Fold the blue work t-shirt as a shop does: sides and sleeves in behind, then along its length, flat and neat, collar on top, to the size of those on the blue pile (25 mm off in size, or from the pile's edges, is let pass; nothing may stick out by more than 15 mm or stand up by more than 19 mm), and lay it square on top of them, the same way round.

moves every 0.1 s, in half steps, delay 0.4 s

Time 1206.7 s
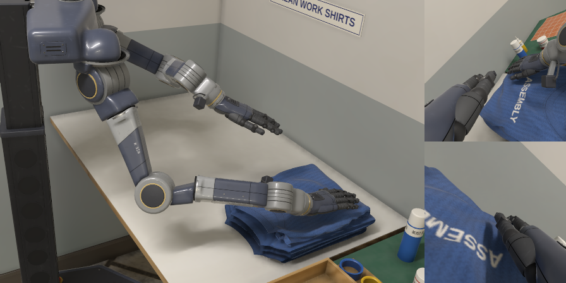C529 R591710533535591521578459548030t555604574i527643597m504654602r482645597l461623585e477679508 L534670562524597498403524506028t556396574i527357597m504350606r483355597l460377585e477650638

R482458487497492503500
R482458487497490503500e505484476
R482460487499490501500
R481460485500490503500
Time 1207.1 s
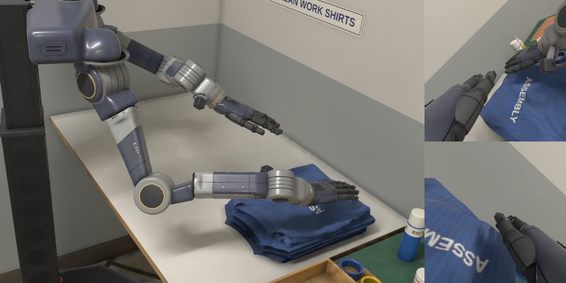C529 R588702530532593521577462551030t556604574i527644597m504654602r482645597l461623585e477678505 L534670562524597498403524506028t556396574i527357597m504350606r483355597l460377585e477650638

R478460485498488504500
R476460484497488503500
R476460484497490503500
R476460484497490503500
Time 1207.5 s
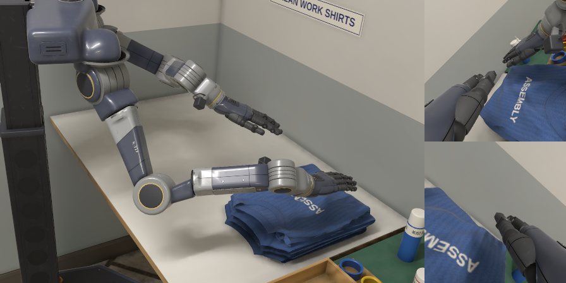C529 R585693527529593521574464557030t555604574i527644597m504654602r482645597l461623585e478675501 L534670562524597498403524506028t556396574i527357597m504350606r483355597l460377585e477650638

R475462482499490501500
R474464481499490501500
R472464482497490503500
R472466482497490503500
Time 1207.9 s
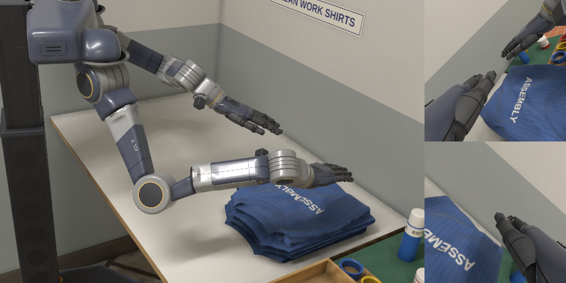C529 R580685523525594522570467564030t555604574i527644597m504654602r482645597l461623585e479672497 L534670562524597498403524506028t556396574i527357597m504350606r483355597l460377585e477650638

R472468482498490504500
R474468481500490503500
R472470482499492501500
R472472482497492503500e498482480
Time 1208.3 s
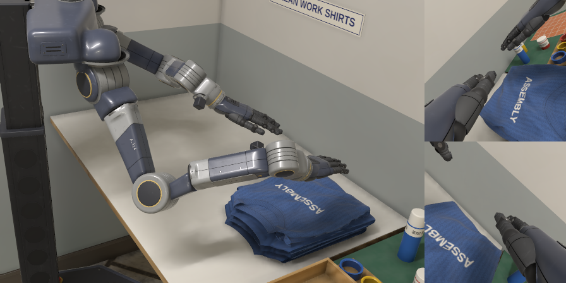C529 R575677519522595522565469569030t555604574i527644597m504654602r482645597l461623585e479669493 L534670562524597498403524506028t556396574i527357597m504350606r483355597l460377585e477650638

R474474484497492503500
R474476484499492501500
R475478485499492501500
R476480484499494501500
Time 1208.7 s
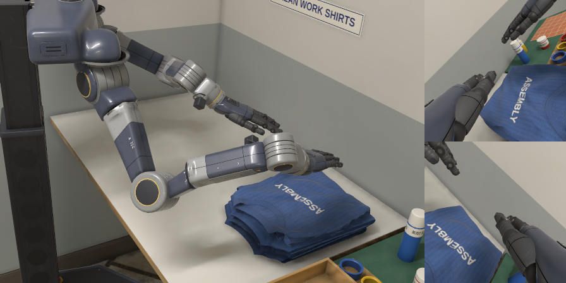C529 R569671514519596522561471574030t555604574i527644597m504654602r482645597l461623585e479666490 L534670562524597498403524506028t556396574i527357597m504350606r483355597l460377585e477650638

R478482485500494503500
R478484488499494501500
R480486491499494501500
R487490495
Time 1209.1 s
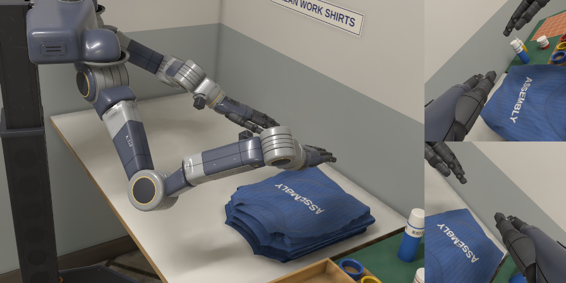C529 R564666510516596522557473578030t555604574i527644597m504654602r482645597l461623585e479663487 L534670562524597498403524506028t556396574i527357597m504350606r483355597l460377585e477650638

hold
L499498501
hold
Ll500498497
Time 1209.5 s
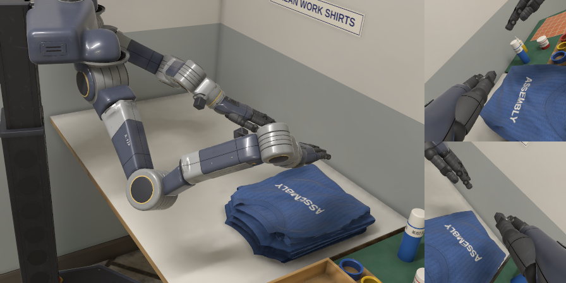C529 R560663508515597522553474580030t555604574i527644597m504654602r482645597l461623585e478662485 L534670562524597498403524506028t556396574i527357597m504350606r483355597l460377585e477650638

Lt510508504i499505505m500499498r500501502
Lt522532520i499512512m501507505r501522517l501507506
Lt514562538i498527522m502526515r504574519l506541520
Lt481586545i498527520m502534516r507599484l515575502
Lt442588531m501533510r506578454l517573471
Lt449559513i499515507r504534453l507544458
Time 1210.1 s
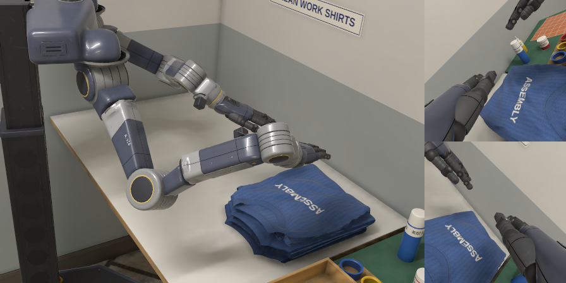C529 R560663507514597522554474580030t555604574i527644597m504654602r482645597l461623585e478661484 L534670562524597498403524506028t557398575i527357598m504350607r483355597l460377585e477650638

Lt465531499m500509500l505511470
Lm500503500r500501493l504500488
Lt493504499r500499496l502499495
L500500503t496489501i500512501m500508500r500499497l502500497
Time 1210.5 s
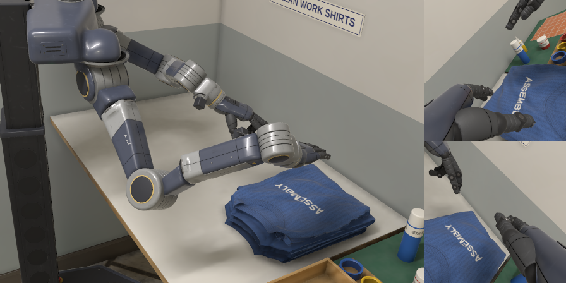C529 R560663507514597522554474580030t555604574i527644597m504654602r482645597l461623585e478661484 L534670562524597498403524506081t552481624i524386621m506385625r489455592l473450592e477650638

L503500506500504497500t498483501i500516501m500512500
L507500510500506497500t499487501i500514501m500512500
L508500514499506499500t500492500i500512500m500512500
L510500513499506499500t500493500i500513500m500512500
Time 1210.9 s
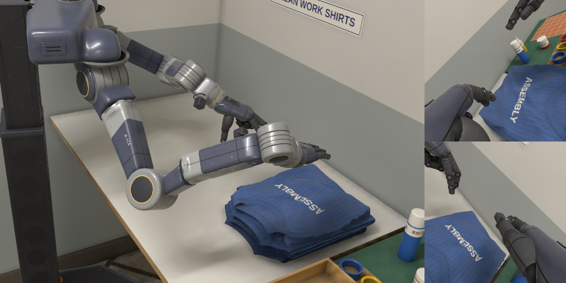C529 R560663507514597522554474580030t555604574i527644597m504654602r482645597l461623585e478661484 L534670562524597498403524506096t517512623i524394624m506393625r490460568l478461561e477650638

L510500513499508499500t500492499i500511500m500512500
L511502514499510499500t500499498i500512500m500512500
L511502514500510497500t500493499i500512500m500512500
L514504515500508497500t500491500i500512500m500512500e498498521
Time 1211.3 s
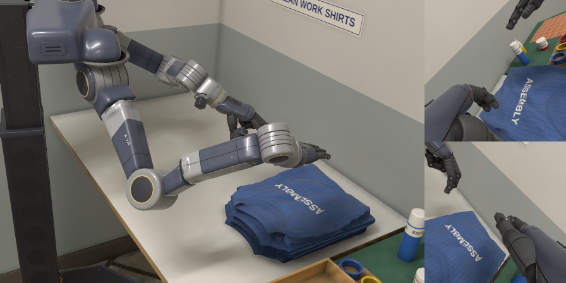C529 R560663507514597522554474580030t555604574i527644597m504654602r482645597l461623585e478661484 L536670563525597497404525510073t515497626i524412626m506407625r490460566l479461559e476651641

L514506515499510499500t500489500i500505500m500512500
L514506515497510497500t500489500i500505500m500510500
L514506515499510496500t500489500m500505500
L512506516500510497500t500497500
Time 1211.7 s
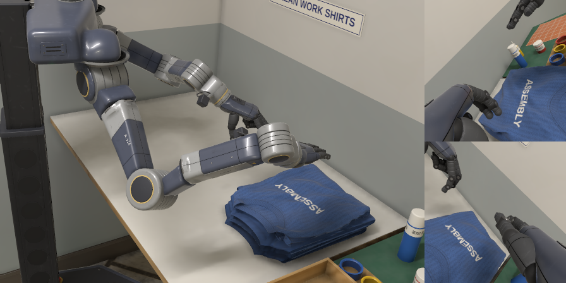C529 R560663507514597522554474580030t555604574i527644597m504654602r482645597l461623585e478661484 L539671566526596495405526516050t515491625i524427625m506423625r490460566l479461559e475652645

L514508515499512499500t501487497i499508498m500507498r500500498l500499499
L515510513497512497500t500495500i500501500m500501500r500500499l500499500
L515510516499512496500t501488497i499505498m500505498r500500499l500500499
L514510515500512497500t499502501i500496501m500497501r500500501l500500501
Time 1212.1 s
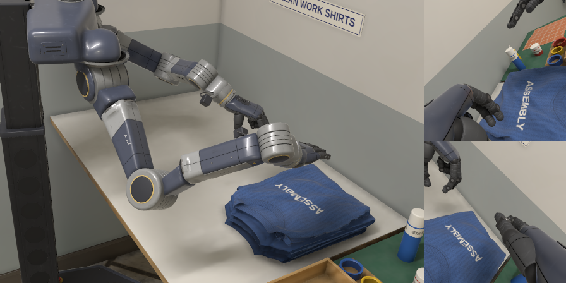C529 R560663507514597522554474580030t555604574i527644597m504654602r482645597l461623585e478661484 L542672569527596492407528523027t515477625i524435626m506435625r490460566l479461559e474652649

L514512515499512499500t499502501
L514512512497512497500
L515514513497512497500
L514514512499514496500
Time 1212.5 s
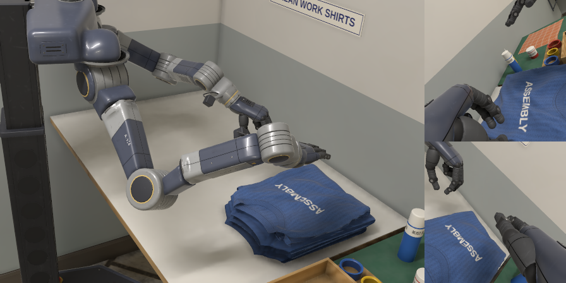C529 R560663507514597522554474580030t555604574i527644597m504654602r482645597l461623585e478661484 L546674572528595489410530531014t516468624i523439625m506438624r490460565l479461559e472654654

L514514512499514496500
L512514510497512497500
L512514510497512497500e498494513
L512516510500514497500
